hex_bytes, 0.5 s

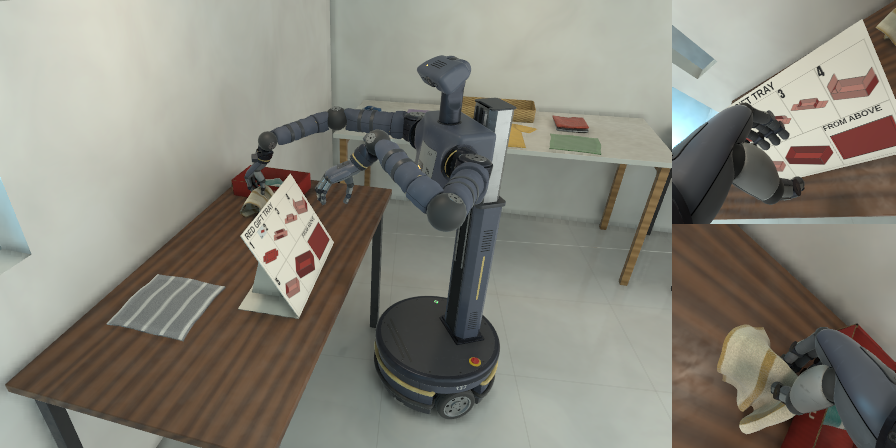R -317 831 1704, 27 96 -7, -92 28 28, 10, tips 16 37 123, 21 62 125, 4 62 126, -13 57 122, -28 58 109. L -12 648 1279, -10 99 0, 99 10 -1, 52, tips 15 -13 124, 21 -80 125, 4 -80 126, -13 -81 122, -27 -83 110. Base. Camera 1703, -1 50 87, 100 1 0

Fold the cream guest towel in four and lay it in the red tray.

7F1717936800800800FFF80080080080080080080080080080080080080080080080080080080080080074F800800800800800800800800800800800800800800800800800800
